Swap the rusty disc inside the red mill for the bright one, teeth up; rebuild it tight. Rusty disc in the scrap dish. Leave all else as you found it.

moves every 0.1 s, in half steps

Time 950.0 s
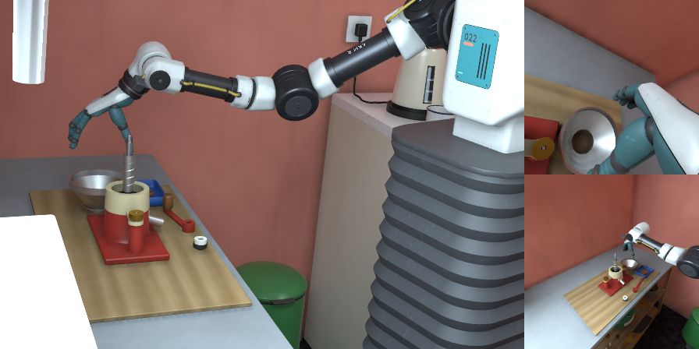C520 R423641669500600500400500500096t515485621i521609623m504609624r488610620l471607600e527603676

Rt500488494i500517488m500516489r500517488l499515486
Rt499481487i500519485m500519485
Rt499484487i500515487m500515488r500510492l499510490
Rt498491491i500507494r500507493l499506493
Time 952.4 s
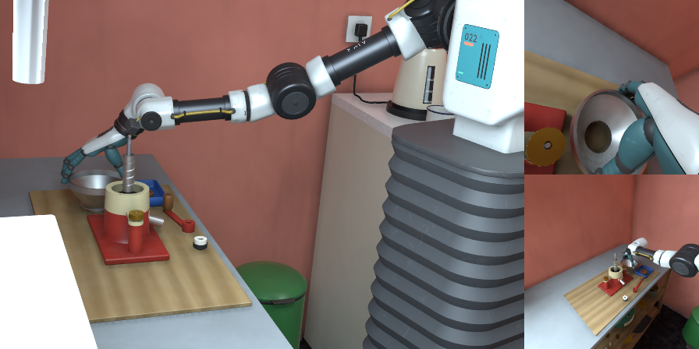C520 R420664670500600500400500501096t515469612i521619617m504619619r488617616l472612596e524601668

R506500499t500502499i500497500m500500498
Rt499505502m500502497
Rt500509506i500498501m500497502r500497502l500498502
Rt500507505r500499500
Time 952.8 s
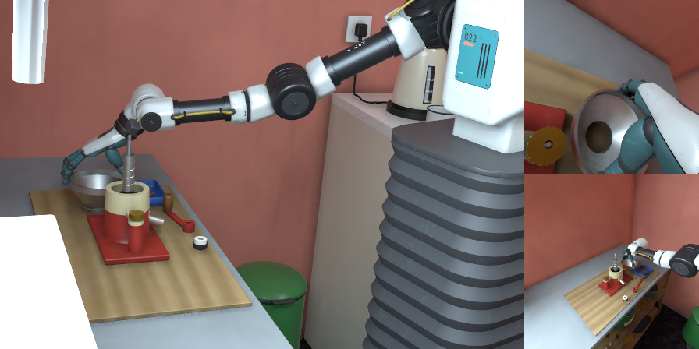C520 R421664670500600500400500501096t516472614i521620615m504620617r488617616l471612597e524601668

Ri500496502r500498501
Ri500494503m500496502r500496502
Rt498502501m500495502r501496502
Rt498503501i500493504r501495502
Rt497503501i500492504m500494501r501494502
R504492500
R504476500t497504501i500491504r501493503
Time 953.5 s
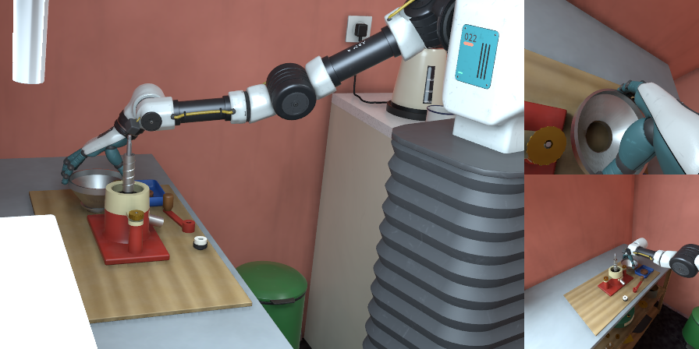C520 R421664670500600500400500501096t516475616i521620616m504620617r487617616l472610598e524601669

R504450498t496504502i500490504m500493502
R505418496
R510396489t501511505i500492504m500495503r500499500l500497502
R514384483500498500500t502511504m500496503r499500500
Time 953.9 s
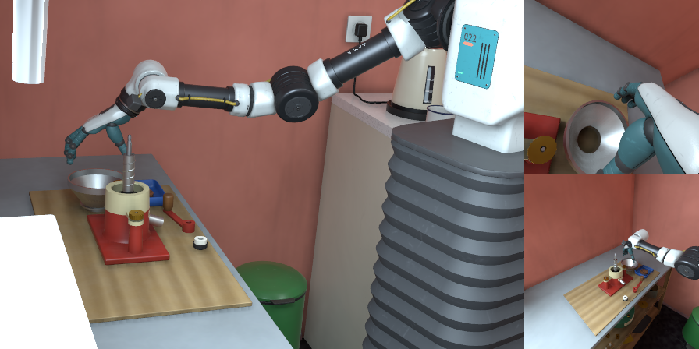C520 R422648669500600500400500501096t514483619i521608621m504612620r488611618l472609599e526603674

R515398480500496500500t502510503i500495502r499501500
R510442487t501495499i500502500m500499502r499498502
Rt500495499i500506498m500503499r500498502
Rt500500501i500504499m500501500
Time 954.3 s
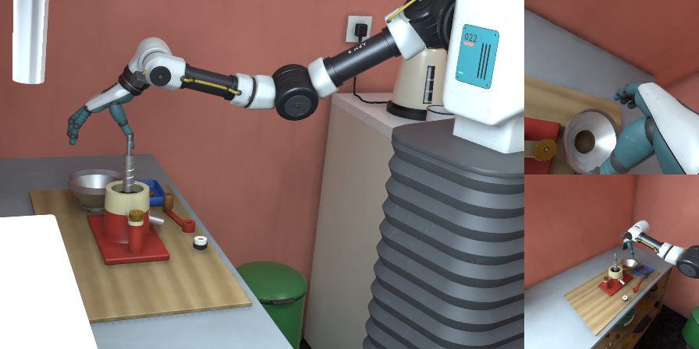C520 R423638667500600500400500499096t515484620i521610621m504612622r487610620l472607600e526603676

R503496501t500501501
R504494500t500504501m500498501
Rt500497499i500502499m500500501
R504498498t500498500i500499501m500499502r500501500
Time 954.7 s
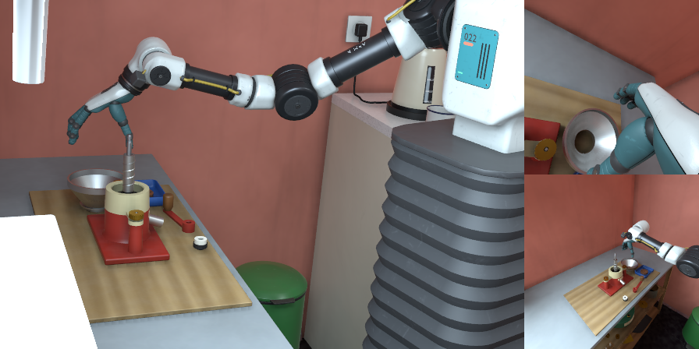C520 R423638667500600500400500499096t515485621i521611621m504611622r487610620l472607600e526603676

R501508502t500491498i500505498m500505498r500507496l500506496
R498524505t500485492i500513492m500514491r500515489l498513489
R495540509500502500500t499482487i500518486m500514488r500517487l498516485
R492550512t500486487i500514488m500514488
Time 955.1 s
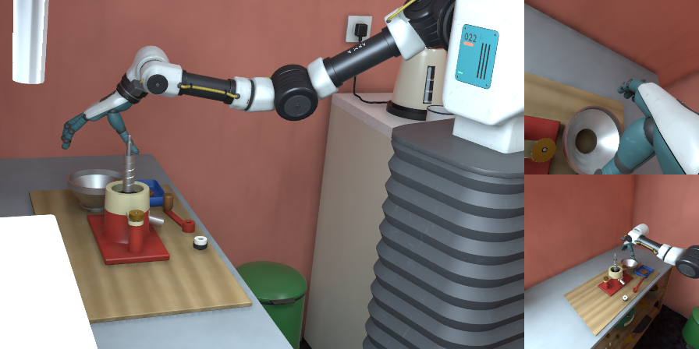C520 R422645668500600500400500500096t515468612i521625611m504624613r487625609l470621588e526603675

R493554514r500508494l499506493
R495550513r500504497
R498540510500502500500
R498524505
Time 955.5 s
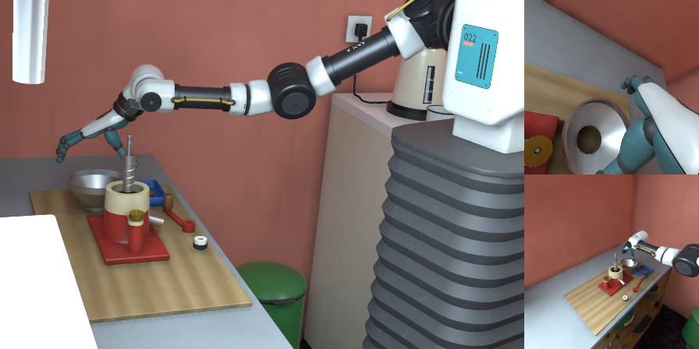C520 R420655671500600500400501501096t515464606i521630607m504630608r487631605l469625584e525601672

hold
R504498500501500502500
R504494500
hold
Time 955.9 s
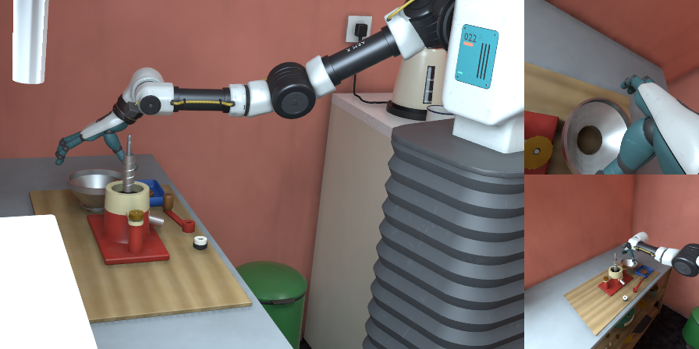C520 R420656671500600500400500501096t515464606i521630607m504630608r487631605l469625584e525601671

hold
R504502500
R506510499
R506520498
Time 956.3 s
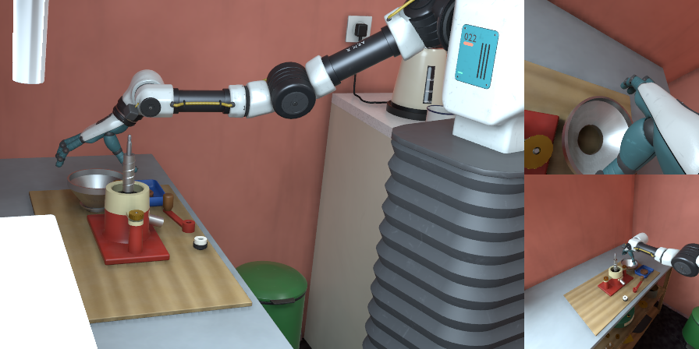C520 R420657671500600500400500501096t515464606i521630607m504630608r487631605l469625584e524601671

R504526498
R504526498
R506520499
R506510499
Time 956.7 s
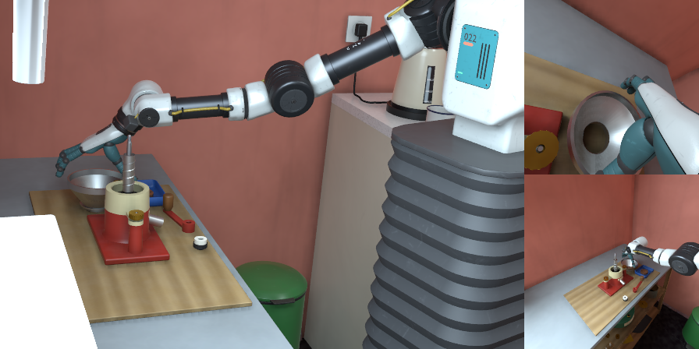C520 R420663671500600500400500501096t515464606i521630607m504630608r487631605l469625584e523599668

hold
hold
R506496499t500501501i500499501m500499501r500498502l501499502
Rt500508508i500488510m500488510r500487510l503490511
Rt500512510r500487510
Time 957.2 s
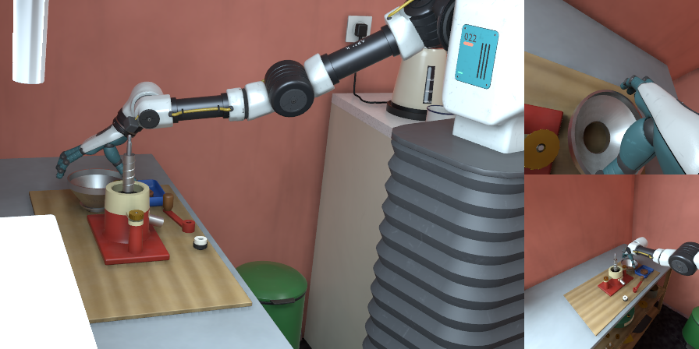C520 R420664671500600500400500501096t515465608i521627609m504628611r487628608l470622587e523599668

Rt500511508i500488509m500488509r500487509l502490510
Rt500506505i500488508m500488508r500489507l500490508
Rt500501500i500499500m500498500r500497502l500497502
Rt500502500i500499499
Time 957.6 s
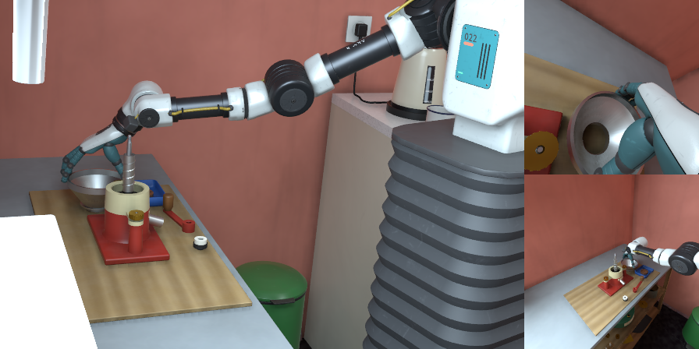C520 R419663671500600500400500501096t516471614i521616619m504617620r487614618l472609599e523599668

R506500499t499507503i500496501m500497500r500499500l500498501
Rt499509505r500499500
Ri499492504m501493503
Rt497506502r501497501
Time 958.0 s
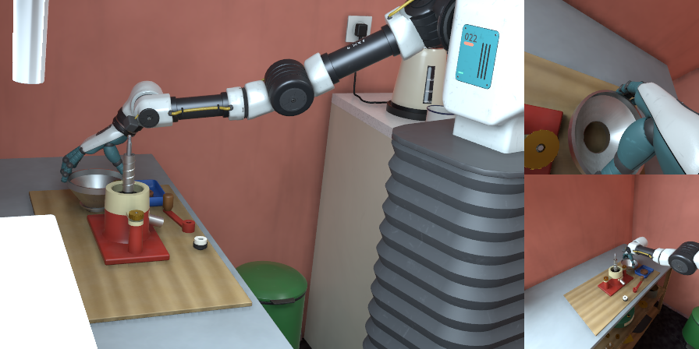C520 R420663671500600500400500501096t516475616i521618617m504619619r487616616l472608599e523599668

Rt497507502i499491504m501492502
Rt497508503i500490504
hold
Rt497508503i499488505m501490503r501495502
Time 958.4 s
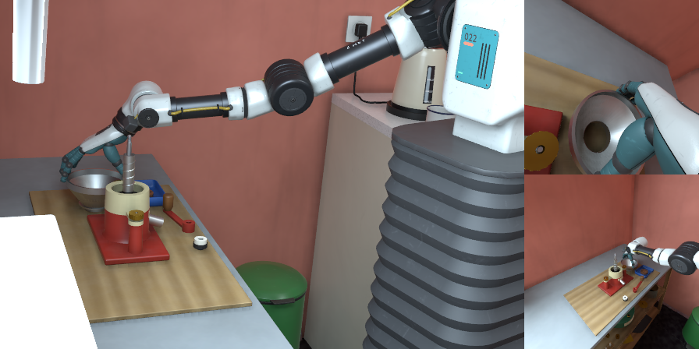C520 R420663671500600500400500501096t516476617i522618617m504620618r487617616l472608599e523599668

R506496499
R506494499t497510503i499487505m501489503
R506492499t497511504
R504488500t497512504i499486505r501495502
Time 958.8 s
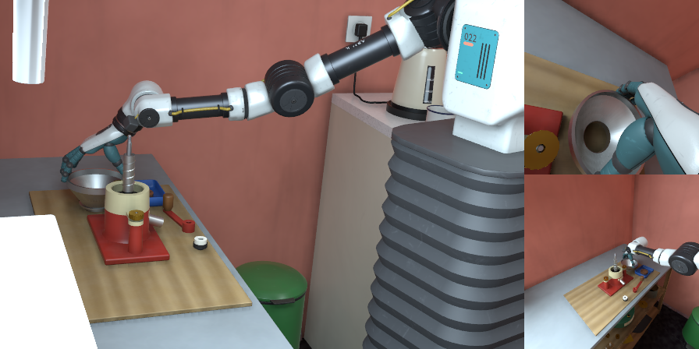C520 R420663671500600500400500501096t516476617i521618617m504619619r487617616l472608599e523599668

R504486498t497513505m501489503r501494502
R504482498
R504482500t498516505i499485506m501488503
R504482500
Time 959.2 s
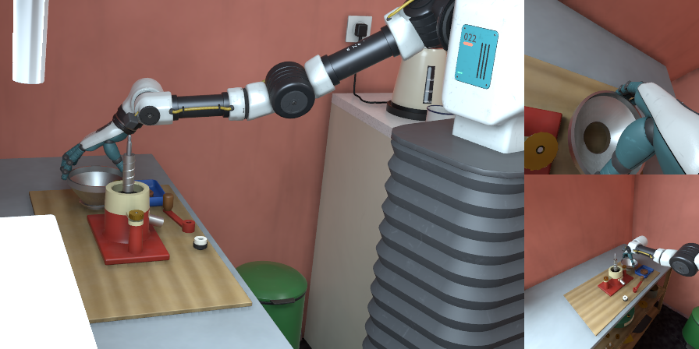C520 R420661671500600500400500501096t515475617i522617617m504618619r488616616l472608599e524600669

R504486500
hold
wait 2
Rt496515505
hold
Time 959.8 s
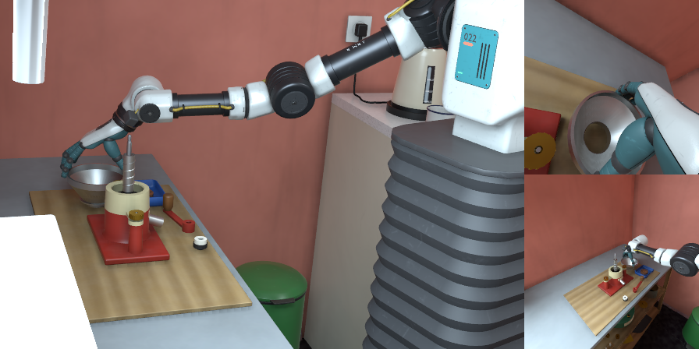C520 R420660671500600500400500501096t516476617i522617618m504618619r488616616l472608599e524600670

R506492499
hold
hold
hold
R506480498
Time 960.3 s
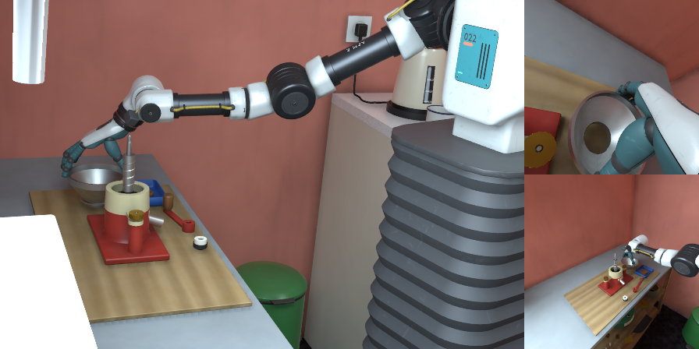C520 R420660671500600500400500501096t515476617i522617618m504618619r488616616l472608599e524601670

R507462495t497514505r501494502
R513436486500498500500
R519418474498496501500
R526404460498494501500
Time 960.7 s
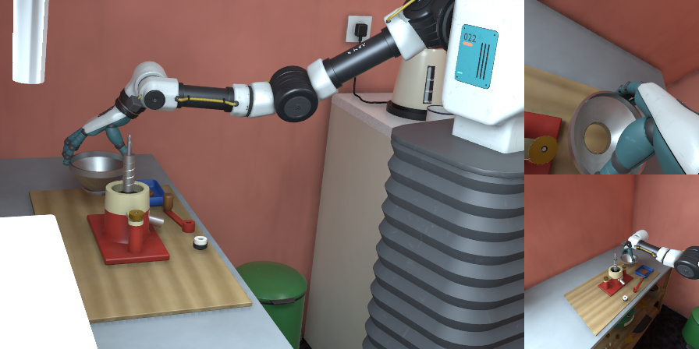C520 R422650668500600500400500500096t515475617i522616618m504618619r488616616l472608599e527604674

R530400452497492499500
R531398450499492498500
R531398450499492498500
R532400447498492501500
